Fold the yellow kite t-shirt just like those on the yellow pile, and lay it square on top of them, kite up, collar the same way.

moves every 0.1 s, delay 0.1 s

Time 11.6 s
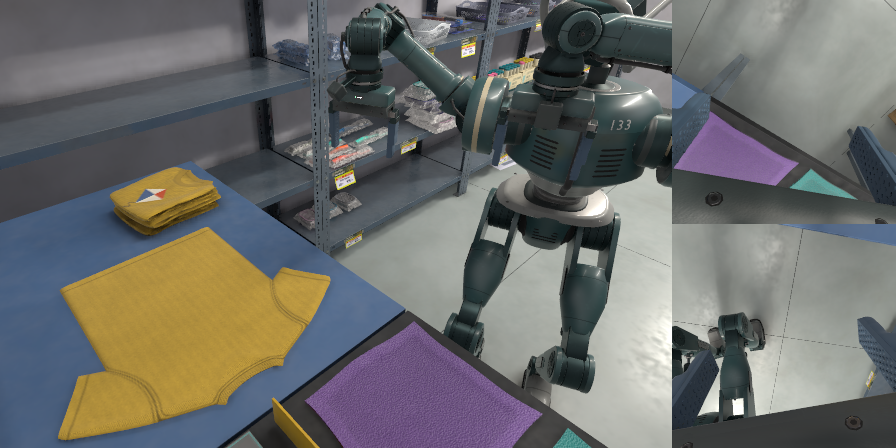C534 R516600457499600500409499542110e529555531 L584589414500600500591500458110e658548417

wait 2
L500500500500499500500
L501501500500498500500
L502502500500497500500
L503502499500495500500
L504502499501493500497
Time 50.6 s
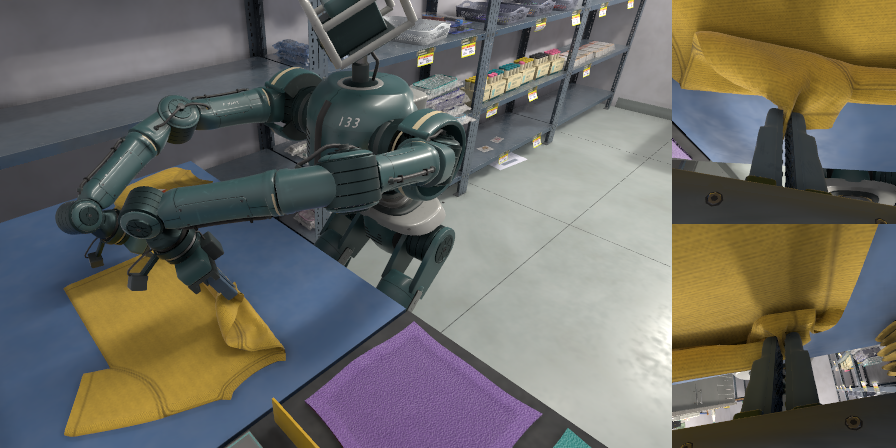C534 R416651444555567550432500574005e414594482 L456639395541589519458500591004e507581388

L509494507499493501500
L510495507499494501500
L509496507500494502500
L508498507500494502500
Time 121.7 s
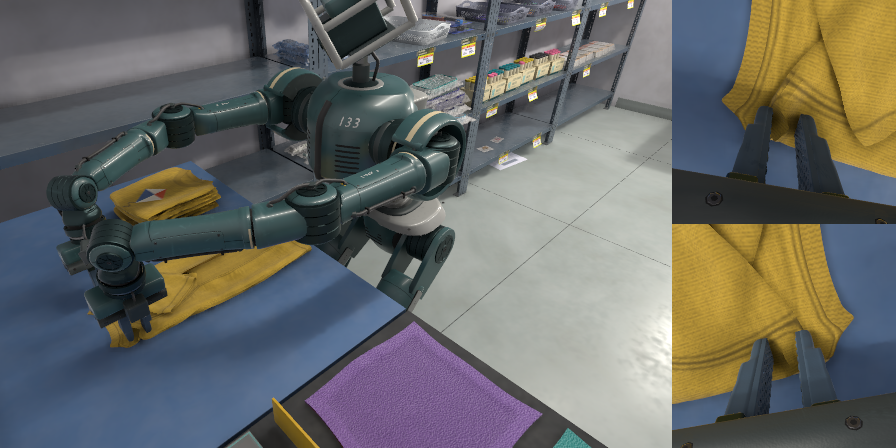C534 R393655408513598485426499432020e410599487 L413655385487598514573500568019e493600397

R502505502500500500495 L503505502501500499495
L502505502501500499500
R501505502500500499494 L502505502501500499494
R501506502501500500494 L502505502501500499494
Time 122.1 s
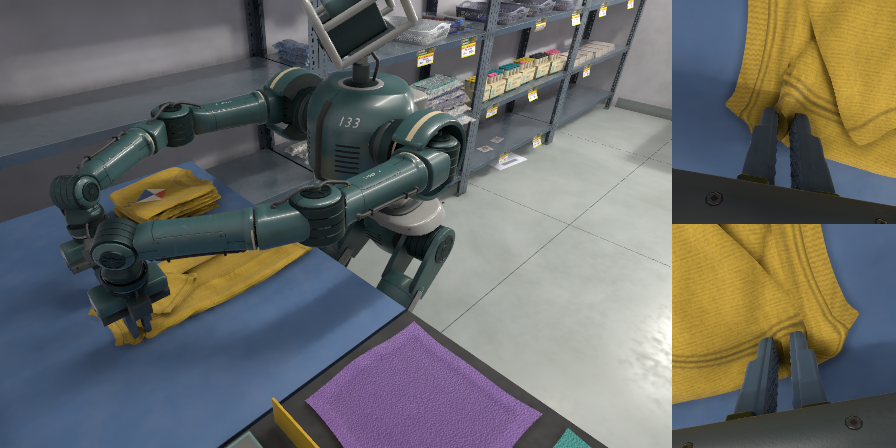C534 R394655409513598485427499432011e409599488 L414655386487598514573500568011e495600395

hold
R499505501
hold
R500505501500500499490 L501505500500500499490
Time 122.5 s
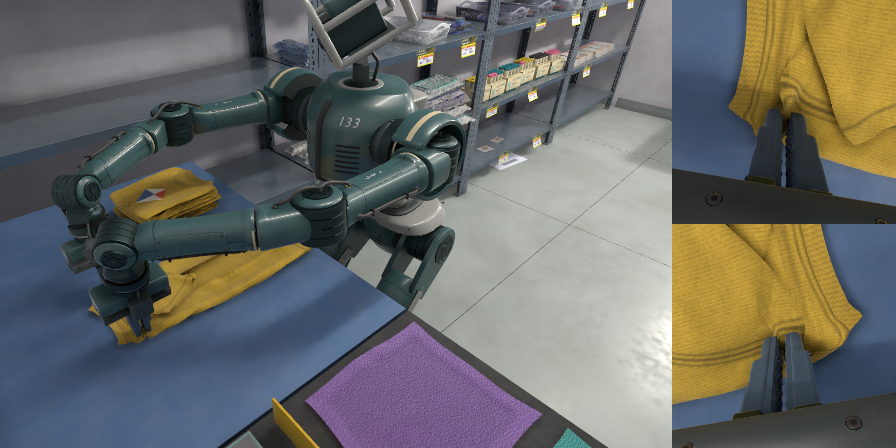C534 R395655409512598485427499432005e408599489 L415655386487598514573500568005e495600395

hold
R499506500
hold
hold
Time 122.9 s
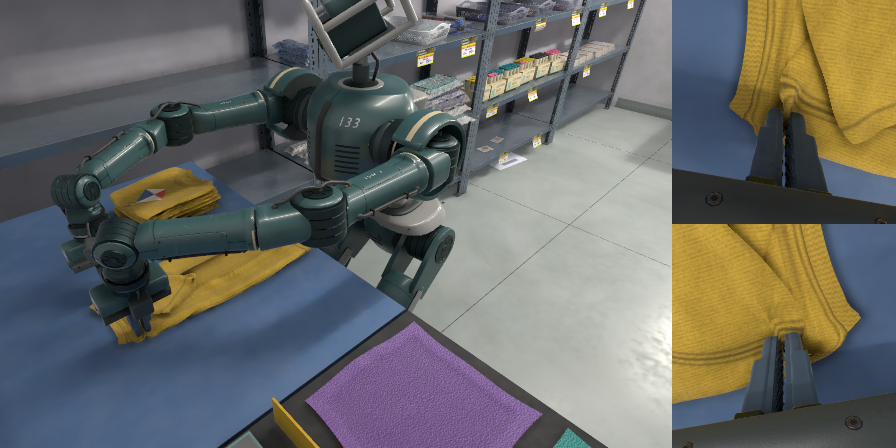C534 R395655409513598485427499432004e408599489 L415655386487598514573500568004e495600395

hold
L500506501
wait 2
R498505499501500500510 L499505499501501500510
R497504498501500500515 L498505498501501500514
R496504498 L497505497500500499500
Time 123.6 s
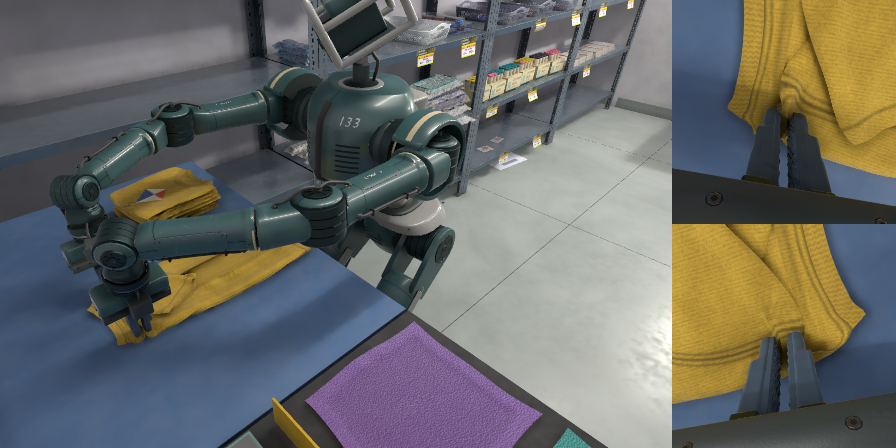C534 R394655409513598485427500432012e409599488 L414655386486598514574500568011e495600395

R496504498500500500509 L497505498500500499510
R496504497 L497505497
R497504497501500500508 L497505497500500500507
R496504497 L497505497
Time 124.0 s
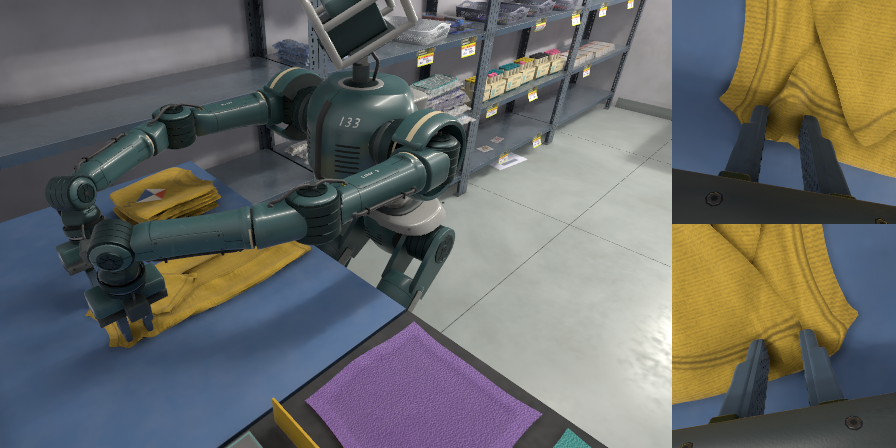C534 R393655408513598485427500432029e410600486 L413655385487598514574500568029e493600397

R497504497500500500500 L497505497
hold
R498503499 L498504499
R498501499 L499502499
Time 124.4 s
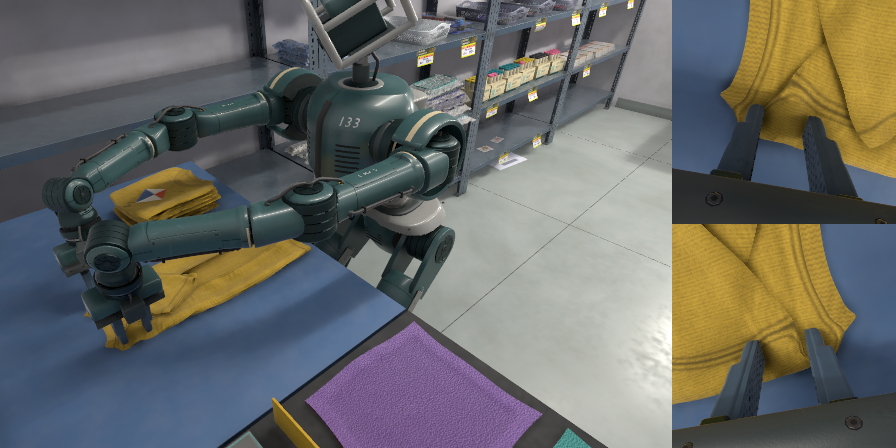C534 R392655407513598486427500432034e412600484 L412655384487598514574500568032e492601399

R498498499500500501503 L499499499501500499504
R499494499 L500495499
R500491499 L499491500
R500491496499501499500 L497492500501500501500
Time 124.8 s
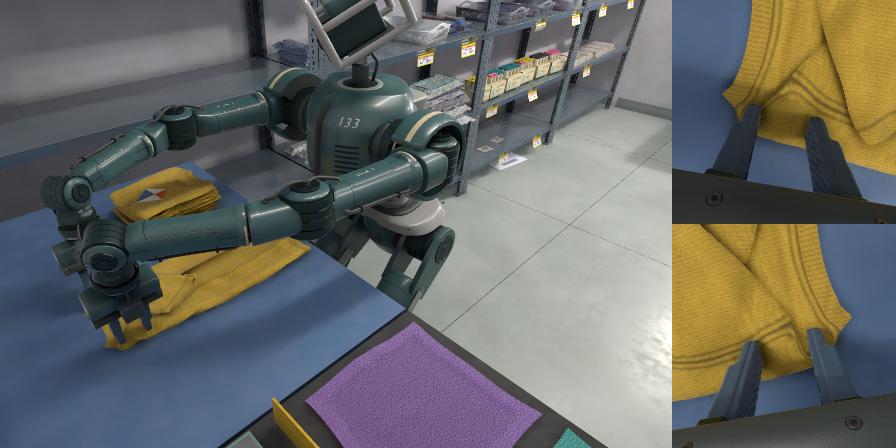C534 R392654407513598486427500432037e412599484 L412653384488598515574499568036e490600400

R500493493499501498500 L495495501502500502500
R500498491498500498500 L494499500503500503500
R501501491498500498500 L494501500503500503500
R501502494 L496502501
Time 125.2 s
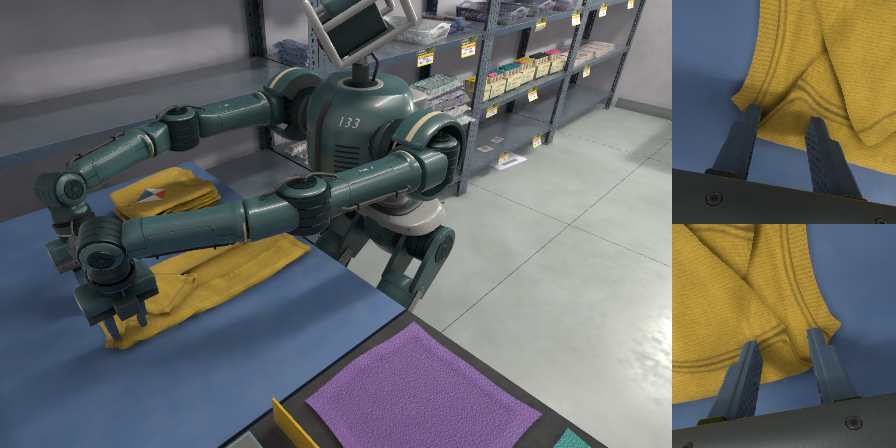C534 R392652404515598484426500433037e414599481 L410651384485597518574499568036e489600402

R500501498499500499500 L498501500
hold
hold
R501500500
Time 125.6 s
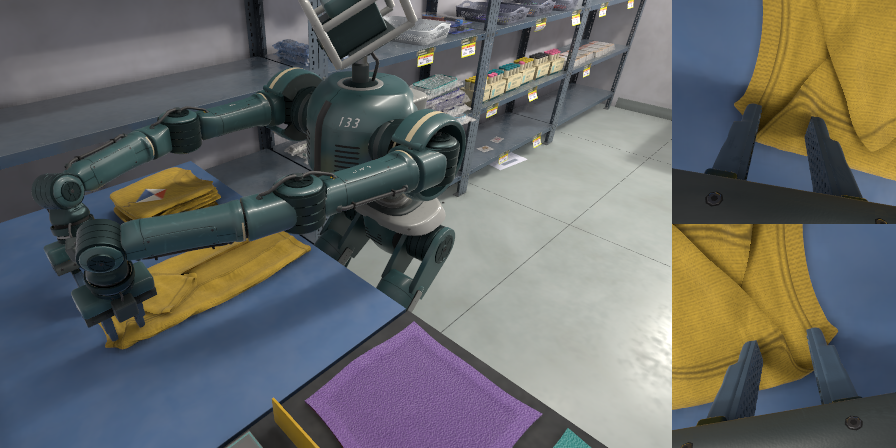C534 R392652403516597483426500433037e416599480 L409652384484597518574499568036e487600404

R502500501 L502500501 B502500500
R503500503 L504500503 B504500500
R505501505 L506501505 B508500500
R507501507 L507501507 B510500500
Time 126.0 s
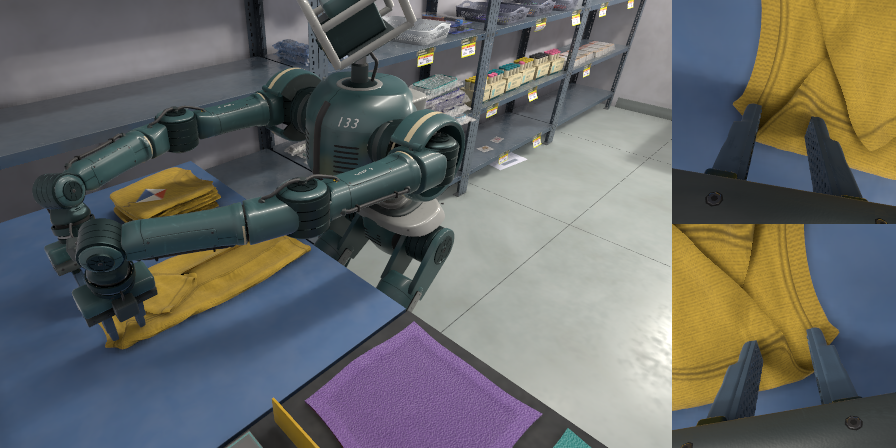C534 R392652403516597483426500433037e414599481 L410652384484597518574500568036e489600401

R507500507 L507500507 B511500500
R507500506 L507500506 B510500500
R506500505 L506500505 B508500500
L504500503 B505500500
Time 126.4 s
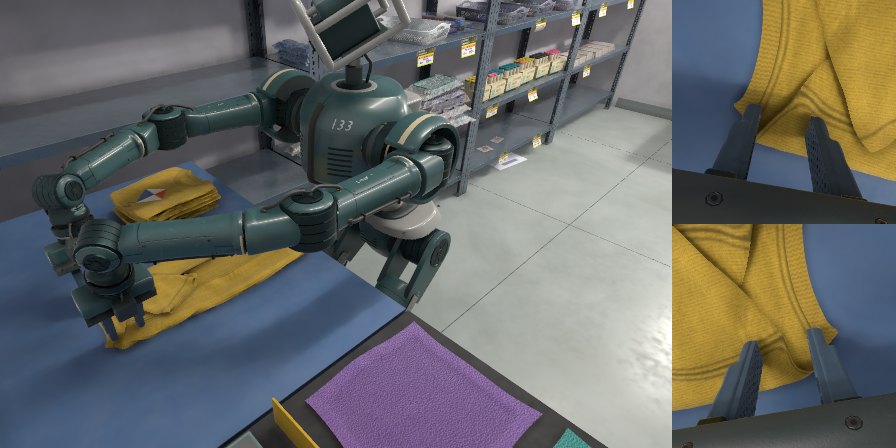C534 R392652403516597483426500433037e406599484 L409652384484597518574500568036e492599391

R502500502
hold
hold
hold
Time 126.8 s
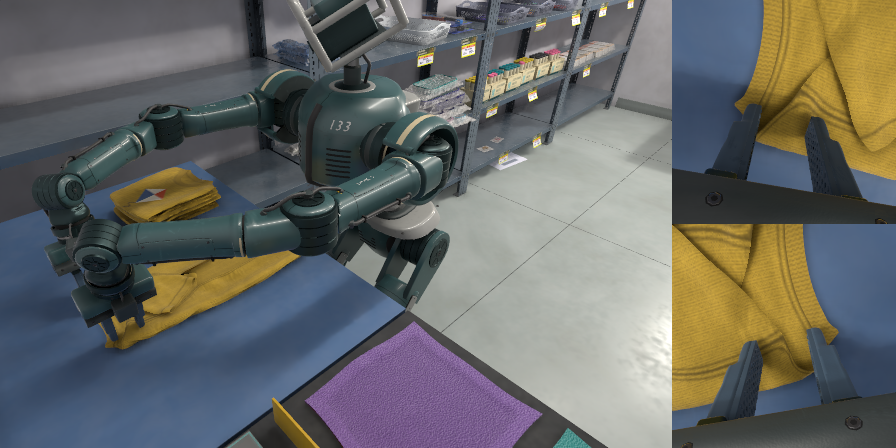C534 R392652403516597483426500433037e404599484 L409652384484597518574500568036e492599389

R500502500501500499500 L500502500501500499500
R500505499502499498500 L500504500502501498500
R500506499502499497500 L499506499502501498500
R501506499502499497500 L499506499502501498500
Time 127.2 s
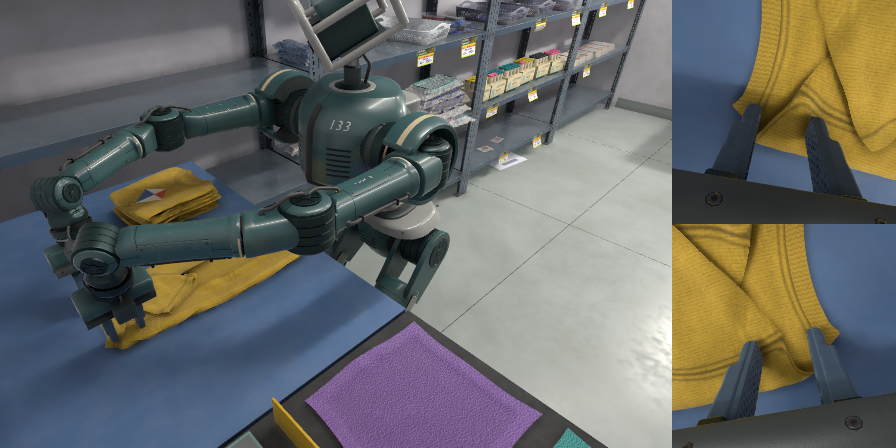C534 R392653403518597485427503432037e405600483 L409653384486597520574497567036e491600390

R500503500501499498500
L500501500500500499500
L500500500
hold
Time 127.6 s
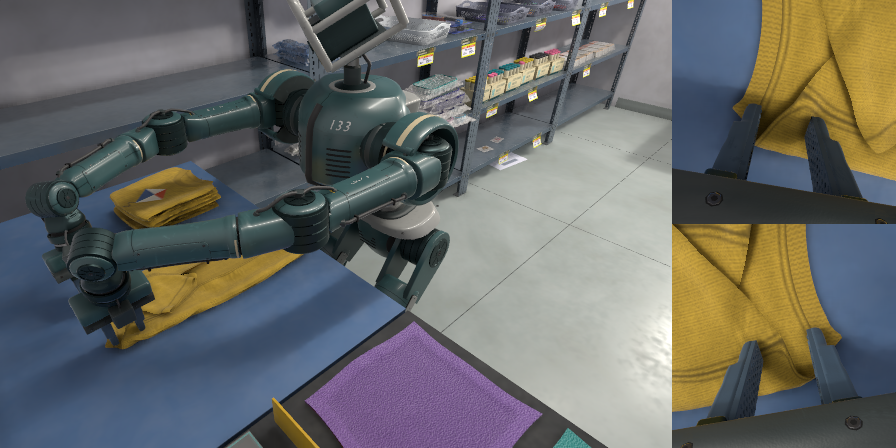C534 R392654403521597486428506431037e407601481 L409654384488597521574495567036e489601393

R500501499
R500502499 L500502500
R501503500 L500503500
R501504500 L500504501
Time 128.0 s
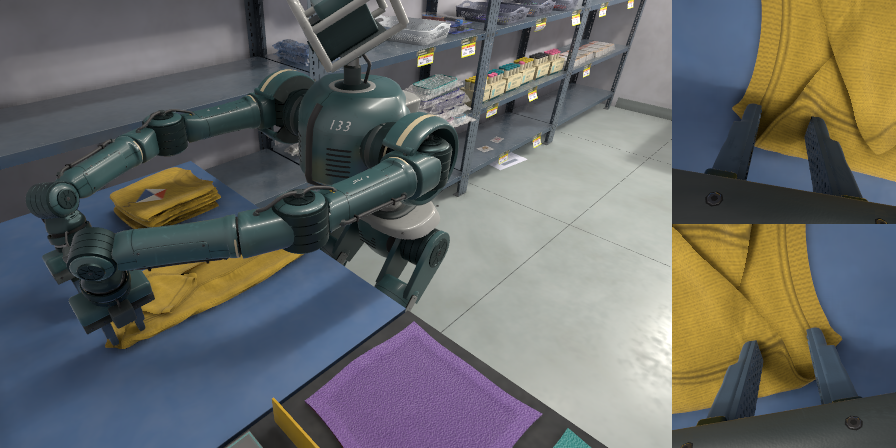C534 R392655402521597486428505431037e407601480 L409654384488597521574495567036e489601393

R501504499 L499504501
R501505499 L499504501
L499505501
hold
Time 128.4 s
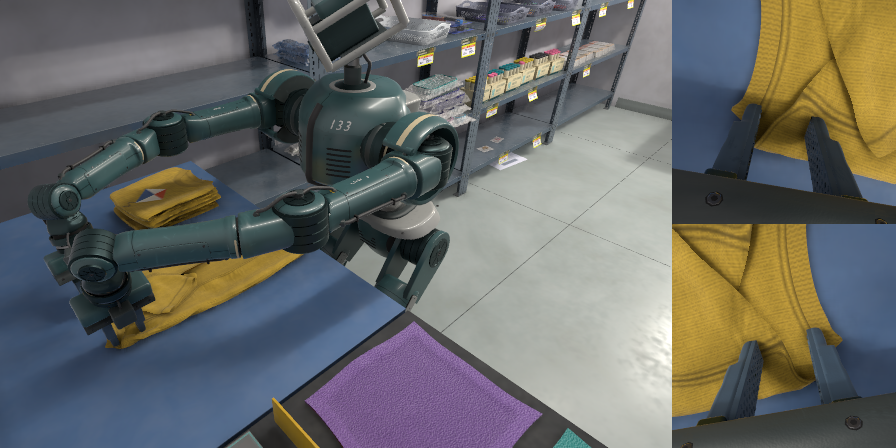C534 R393655402520597486427505431036e407601480 L409655384487597521574495567036e488601393

R501505500
hold
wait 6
R501505500501500499494 L500504501501500499495
R502505501 L501504502
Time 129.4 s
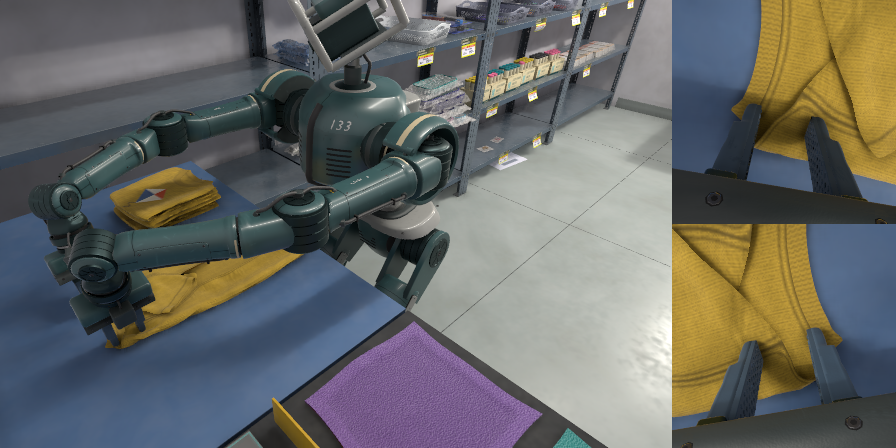C534 R393655402520597485427505431037e407601481 L409655384487597521574495567036e488601393

R503505502501500499490 L501504502501501499493
R502505502501500499496 L502505502501501499500
R502505502501499499497 L502505502501500499495
R503505502 L502504502501500499500
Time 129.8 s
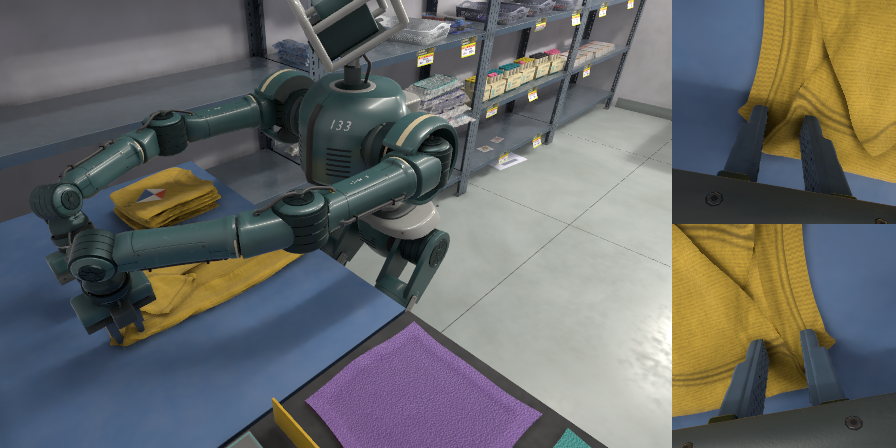C534 R393655403521597486427506432027e406601481 L410655385489597522575494566023e488602393

R503505502501500498494 L502504502501500499495
R502505502502500498500 L502505502501501498500
R502505502502499498495 L502505502501501498495
R503505502502499498500 L502505503
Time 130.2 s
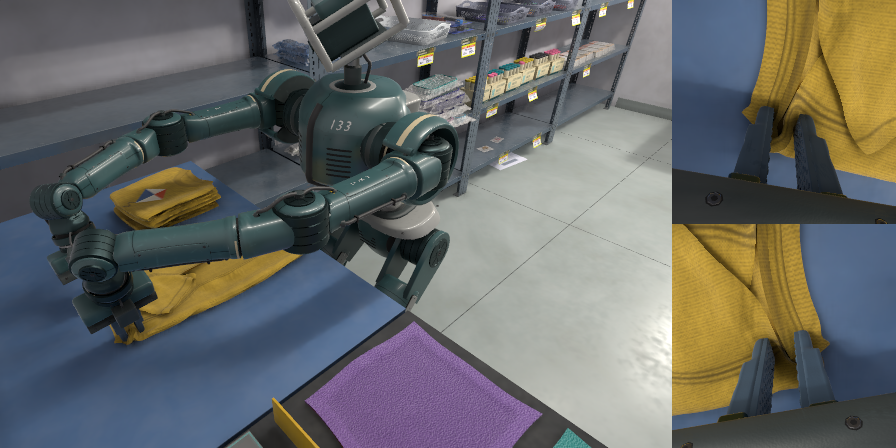C534 R394655403522597487428508431015e406602481 L410655386490597523575492566015e488602393

R503505502502500498493 L502504502501500499493
R503505503501500499493 L503504502501500499493
L502505502
hold
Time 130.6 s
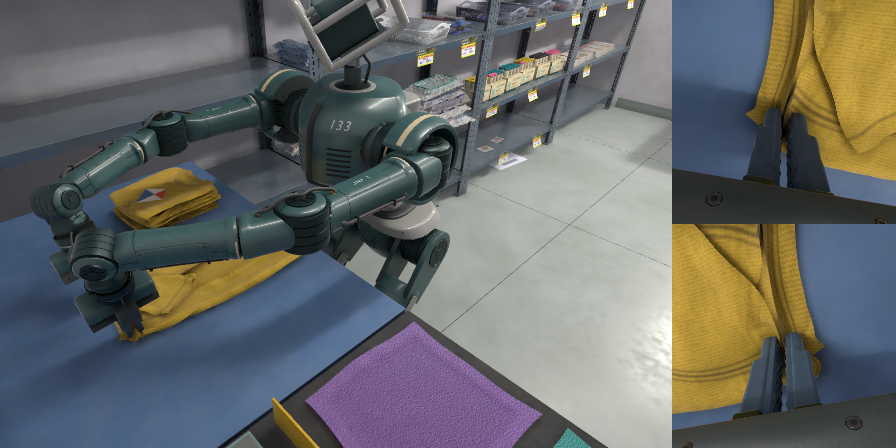C534 R395655404524596488428509431006e406602481 L411655386491597524575491566006e489602392

R501506501
hold
hold
hold
R501503501 L501503501
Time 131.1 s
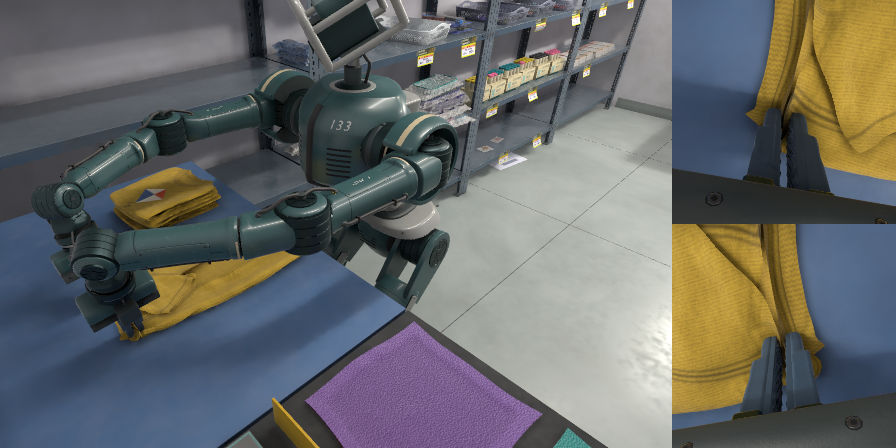C534 R395655404523596488428509431006e406602482 L411655387491597524575491566006e489602392

R501501501501500500500 L502500501500500500500
R502496502 L502496502
R503490503500500501500 L503490503499499501500
R504484504499500502495 L505484505499499502500
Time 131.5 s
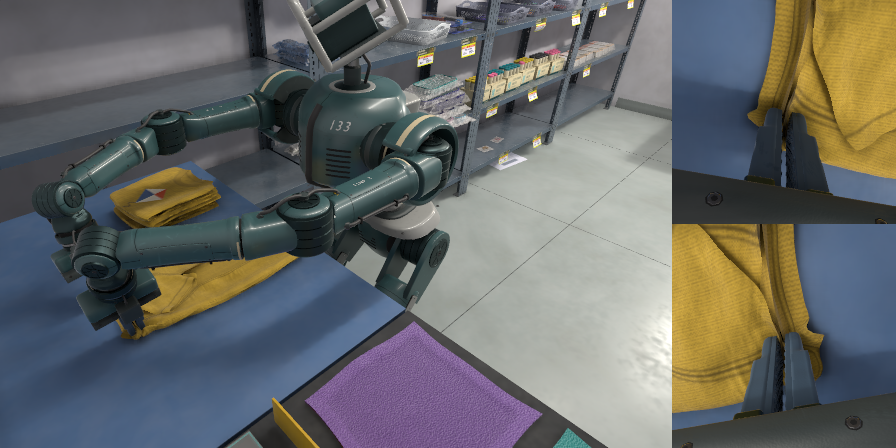C534 R396654405523597489428509431005e405601482 L412654387491597524575491566005e490601391

R506480505498501502500 L507479506498499502500
R508477507498501502500 L508477507498499502495
R509477508498501502500 L509477508498499502500
R510477508 L510477509499499502500
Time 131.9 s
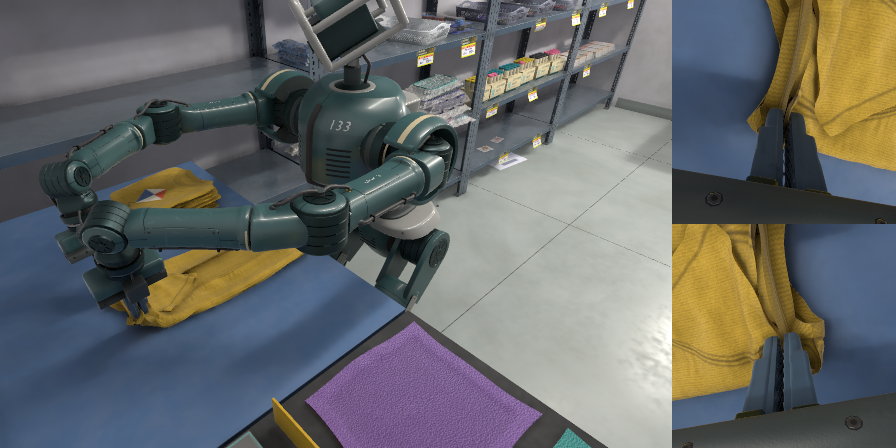C534 R399645408520597486427505432003e402597488 L415645390487597521574495567003e496597386

R510478509499500501500e495485514 L510478509499500502500
R511478510498500502500e494485515 L511478510499500502500
R512479511498501502500 L512479511498499502500
R512479511498501502500 L512480511498499502500
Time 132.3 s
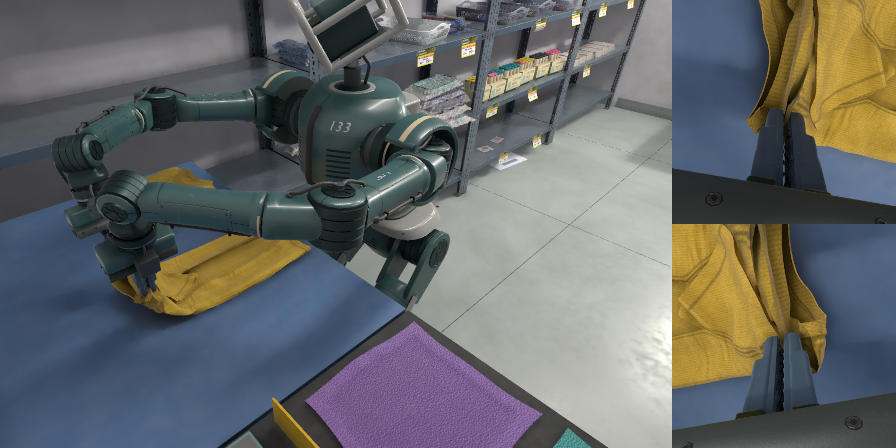C534 R403636411517597483427501432003e399592494 L420636394484597519574499568003e502592382

R512481511498501502500 L512482512498499502500
R514482512498501502500 L513482512498499503500
R515482513498501502500 L514482513498499503500
R515483513498500502500 L515483514498500502500
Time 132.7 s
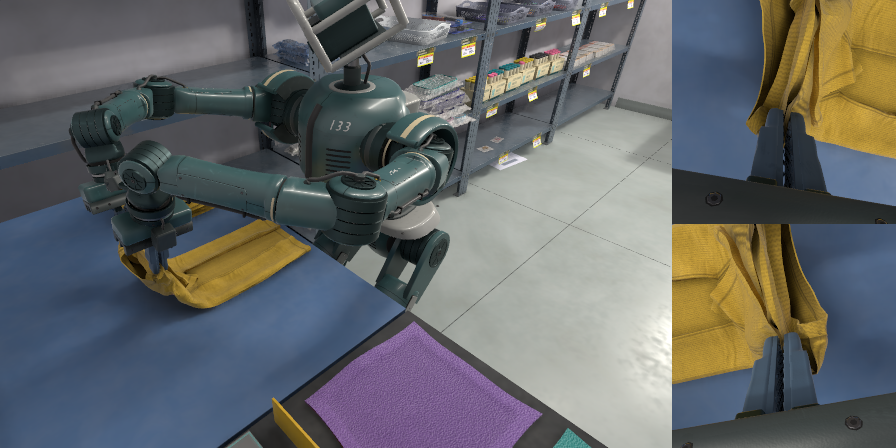C534 R409628417513597480426497433003e397588500 L425628399480597515572504569003e509587379

R515484514498500502500 L516484514498500502500
R516485515498501503500 L516485514498499502500
R517487515498501503500e498490515 L516486515498499503500
R517488514498501502500e499489514 L517488515498499502500
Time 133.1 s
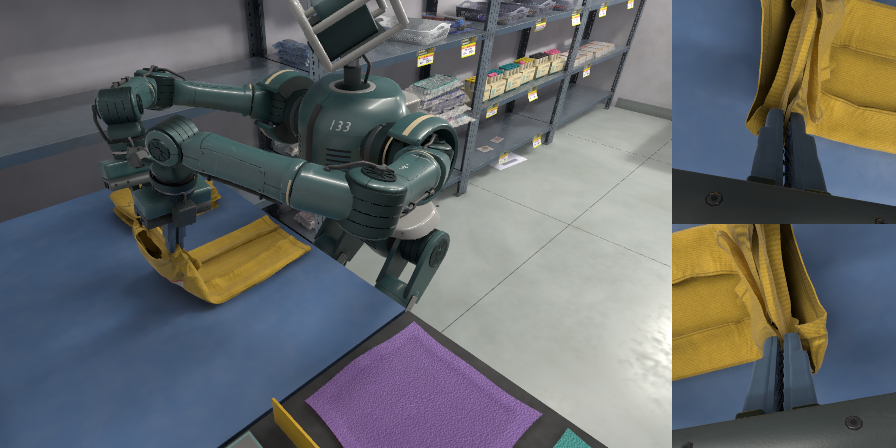C534 R415621423509597477425491434003e395584506 L432621405477597511571509569003e514583377

R517489515498501502500 L517489515498499502500
R517490515498501502500 L517490515498499502500
R516491514498500502500 L516491515498500502500
R513493512499500501500 L513493512499500502500
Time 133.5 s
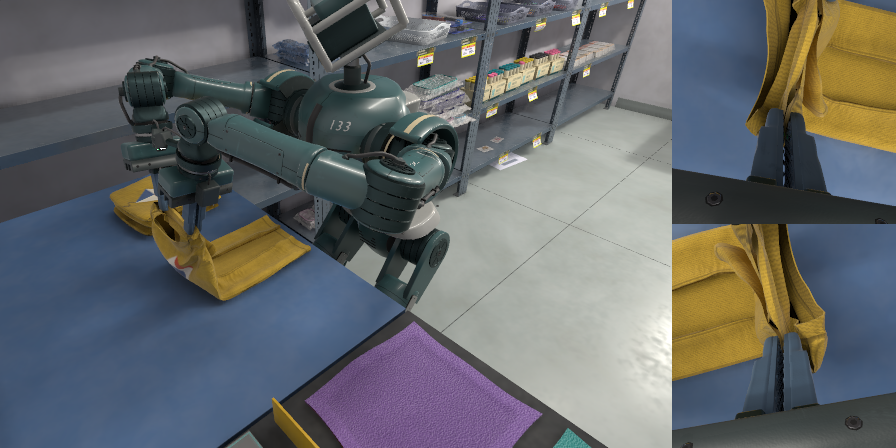C534 R422617429506596473425487436003e395580512 L439617412473596508570514570003e520580376

R510495510499500501500 L511496510499499501500
R507497507 L507498506499499501500e506494500
R505498504499500501500 L504498504
L502499502
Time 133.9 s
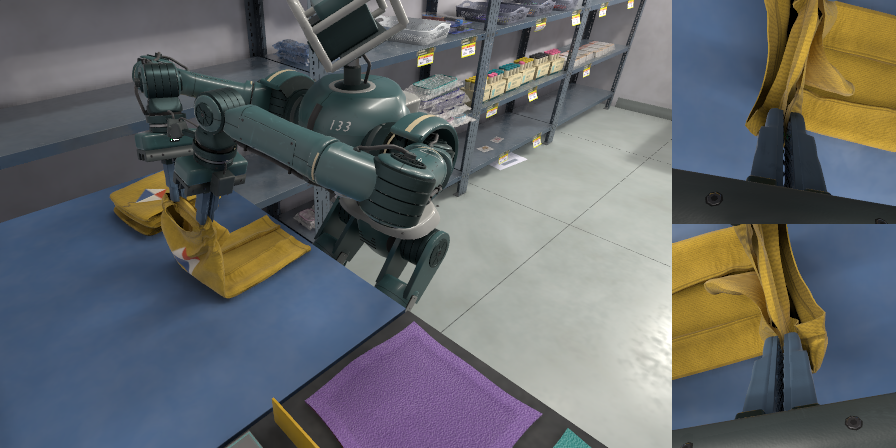C534 R426615433504596472425485436003e395579515 L443615415471596506569516570003e523577375

hold
R500500500
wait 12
R499500499 L499500499
B498500500
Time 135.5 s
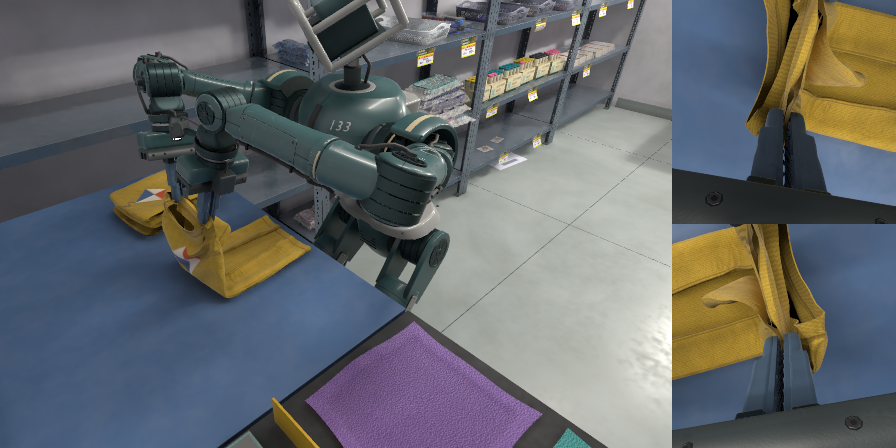C534 R426615433504596471425484436003e395579515 L443615416471596506569516570003e523577375

R498500498 L498500498 B497500500
R497500497 L497500497 B495500500
R495500496 L495500496 B494500500
R495500495 L495500495 B493500500
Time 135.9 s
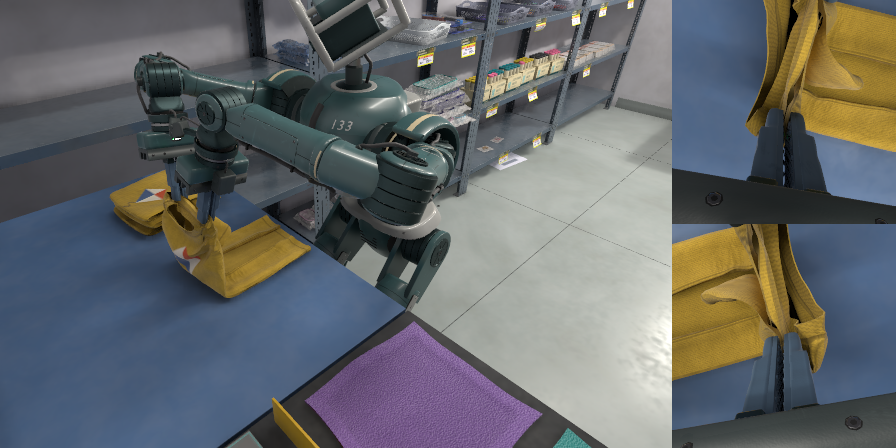C534 R426615433504596472425484436003e396579515 L443615415472596506569516570003e523577376

R494499495 L494500494 B492500500
R493500493 L493500493 B491500500
R492500493 L492500493 B489500500
R491500492 L492500492 B488500500
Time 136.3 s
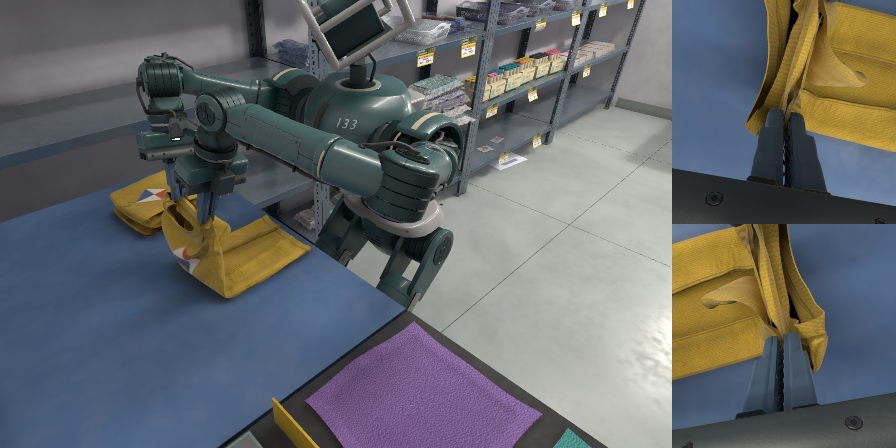C534 R426615433504596472425484436003e398580516 L443615415472596506569516570003e524577379

R491500492 L491500492 B487500500
R490500491 L490500491 B487500500
R489500490e502497494 L489500490 B486500500
R489500490 L489500489 B485500500
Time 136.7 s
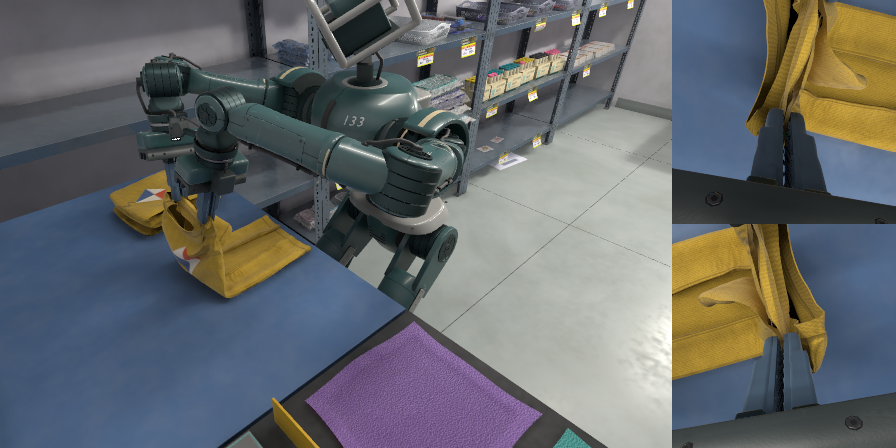C534 R426615433504596472425484436003e402580518 L443615416472596506569516570003e526578383

R489500490 L489500489 B484500500
R488500489 L488500489 B483500500
R487500488 L487500489 B483500500
R487500489 L487500488 B483500500
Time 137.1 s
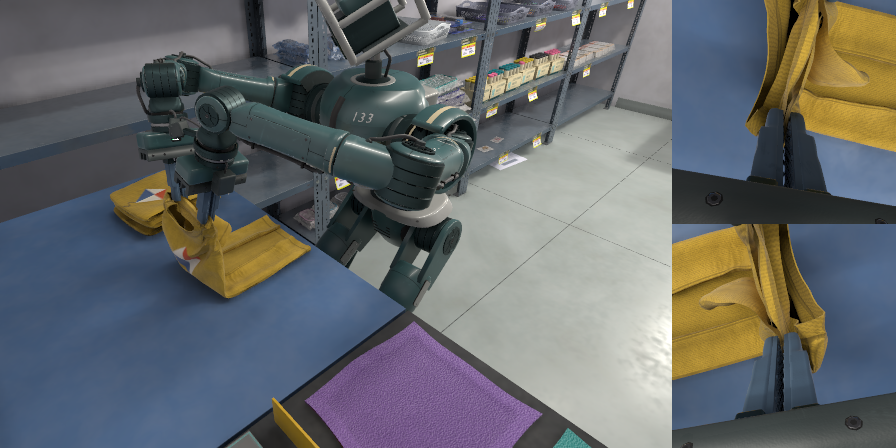C534 R426615433504596472425484436003e408580519 L443615415472596506569516570003e528579388

R487500489 L487500488 B483500500
R487500488 L487500488 B483500500
R487499488 L488500489 B483500500
R488500488 L488500489 B482500501
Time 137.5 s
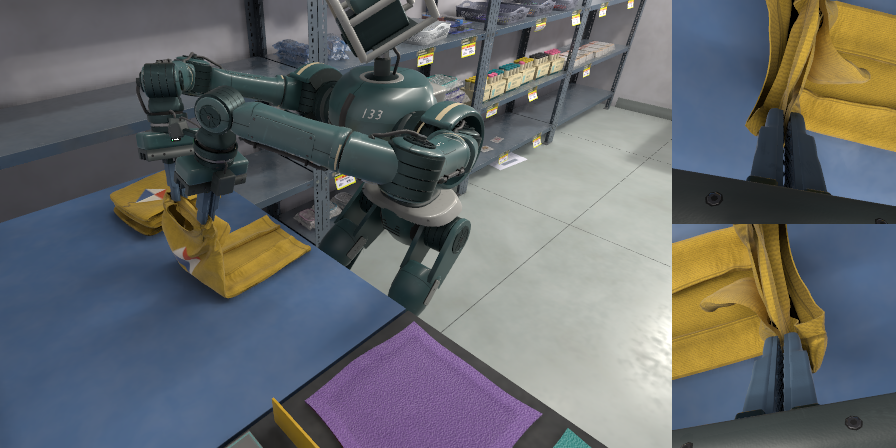C534 R426615433504596472425484436003e414581520 L443615415472596506569516570003e530579395

R488500489 L488500488 B482500501
R488500489500501501500 L488500489 B483500500
R487499489 L488500489 B484500499
R488500489 L488500489 B484500500
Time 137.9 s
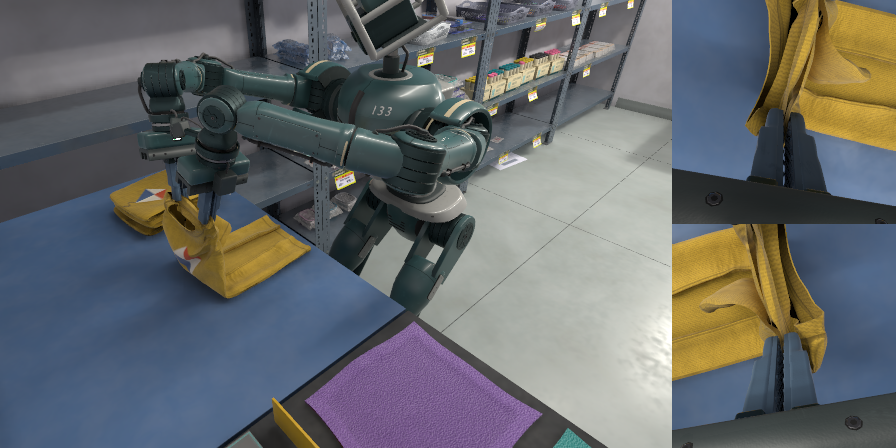C534 R427615433504596472425484436003e421581521 L443615416471596506569516570003e532580402

R489500490 L489500490 B485500500
R490500490 L489500490 B486500500
R489500491e505497491 L489500491 B487500500
R491500492 L491500491 B487500500
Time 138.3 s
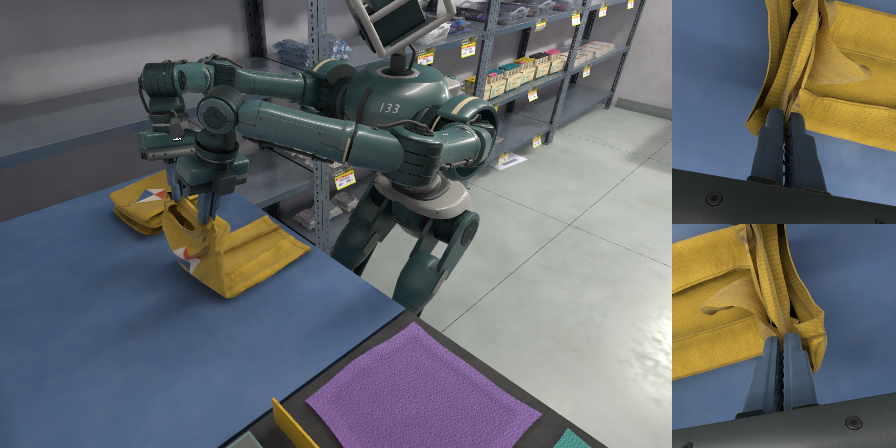C534 R426615433504596472425484436003e428582520 L443615415471596506569516570003e532581408

R492499493 L492499492 B488500500
R492500493 L492500493 B489500500
R492500493 L492500494 B490500500
R494500494 L494500494 B492500500
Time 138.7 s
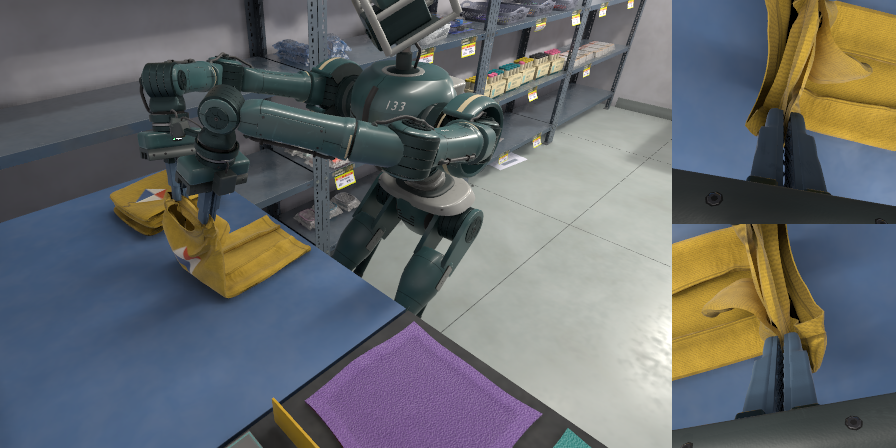C534 R426615433504596472425484436003e434581520 L443615416471596506569516570003e532581414

R496500495 L495500495 B493500500
R495500496 L496500496 B494500500
R496500497 L497500497 B495500500
L498500498
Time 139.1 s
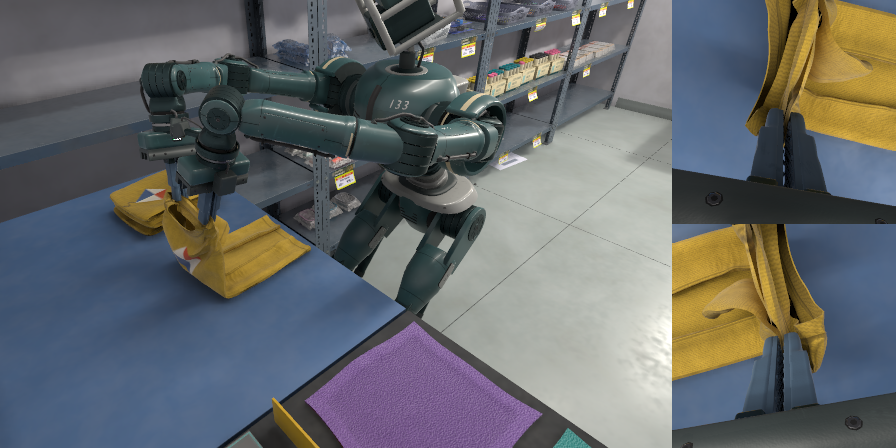C534 R427615433504596472425484436003e438581520 L443615416471596506569516570003e532581418

R499500499 B499500500
hold
hold
L500499500
hold
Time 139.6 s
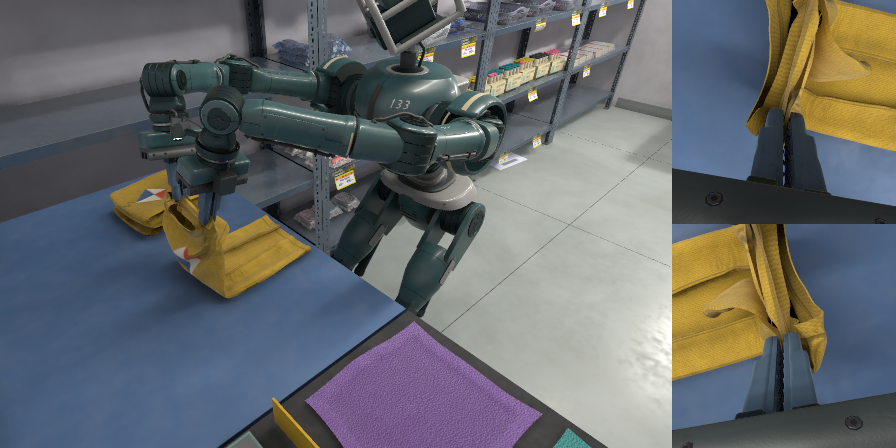C534 R427615433504596472425484436003e439581520 L443615416471596506569516570003e532581419

hold
hold
R500500500 L500500500
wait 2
R502501501 L502501501
R503503503499500501500 L504503503
R506505506 L506505505499500501500
R509507508499500501500 L508506508498500502500
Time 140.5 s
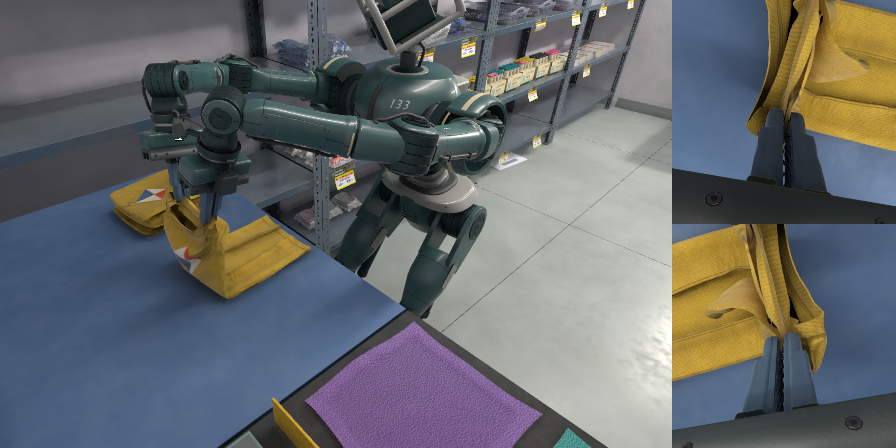C534 R427615434503596471425483436003e438582521 L444615416471596506569516570003e533581418

R511508510498501501500 L511508510498499502500
R512509510498501502500 L512509511499499502500
R511510511498500502500 L512510511498499502500
R512511510498500502500 L511511510498500502500
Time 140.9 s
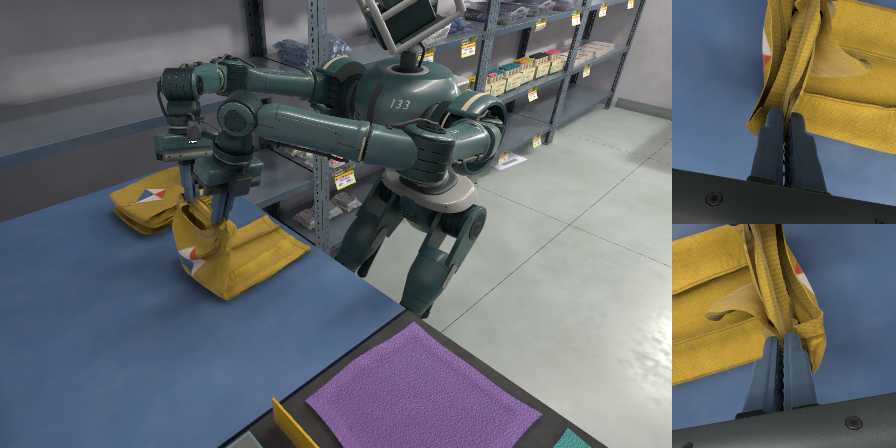C534 R431618437500595469425480438003e434583527 L448618420468595503568520570003e539582414

R511511510497501502500 L511511510498500502500
R511511510497501502500 L511511510498499503500
R510511510497501503500 L510511510497499503500
R511511509497501504500 L510511509497499503500
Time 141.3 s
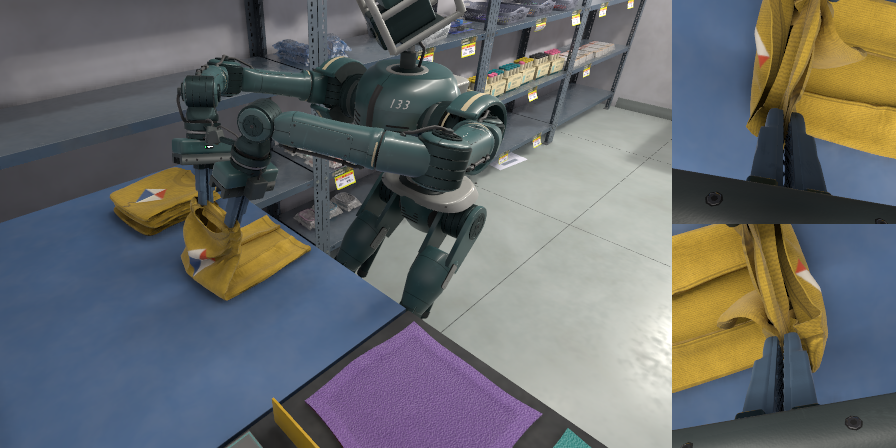C534 R436623442497594465425475439003e430585534 L453623424465594500567525570003e545584410

R510512509497501504500e496500513 L510511509497499504500
R510512509497501504500 L510512509497499504500
R510512509497501504500 L510513509496499504500
R509513509497501503500 L509512508497498504500
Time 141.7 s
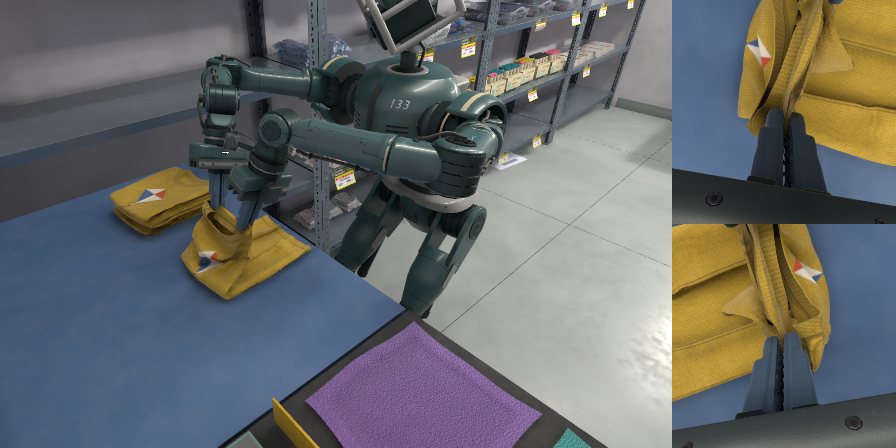C534 R440628446491592461425468442003e428586539 L457628428460592495564532570003e550585407

R508512507497501503500 L508511508497499503500
R506510506497501503500 L507510506497499502500
R505507504 L505507504498499502500
R503504503499500501500 L503504502
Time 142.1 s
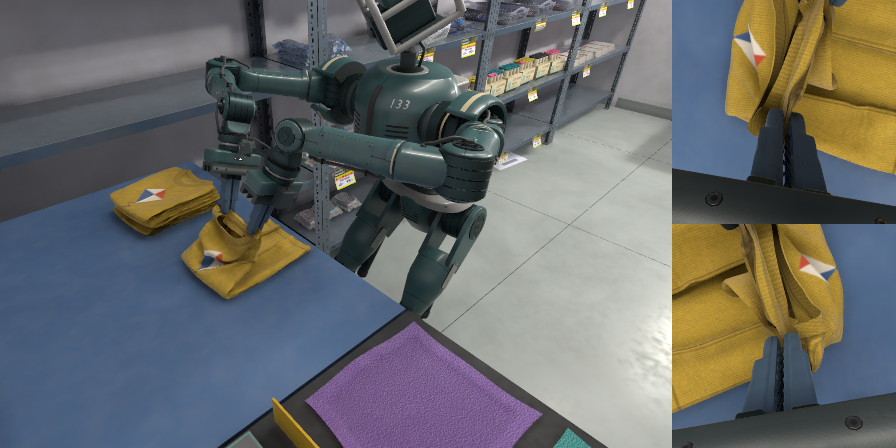C534 R444633449486589457426462444003e427588543 L460633431456589489561538569003e553586406

L501502501
hold
hold
hold
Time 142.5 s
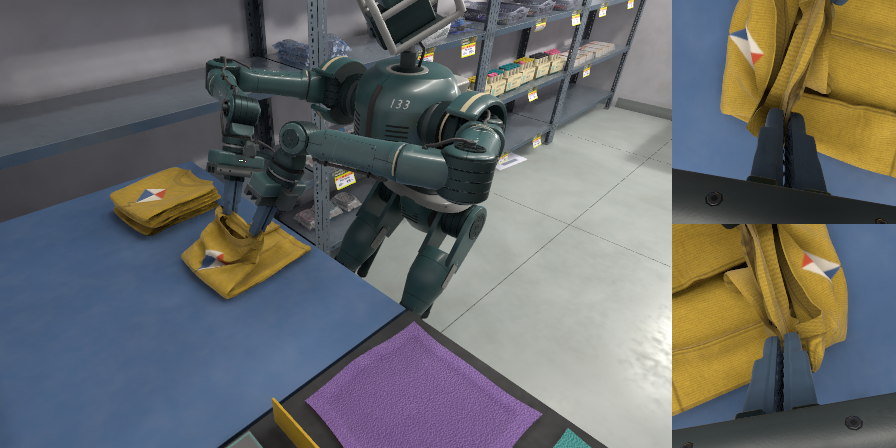C534 R444634450485589456427460445003e427588544 L461634432455589489560539570003e553587405

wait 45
R501501501499501501500 L501501501499500501500
R503502502498501502500 L503502502498500502500
R505505504497501503500 L505504504497499504500
R507507506496501505500 L507506506496498505500
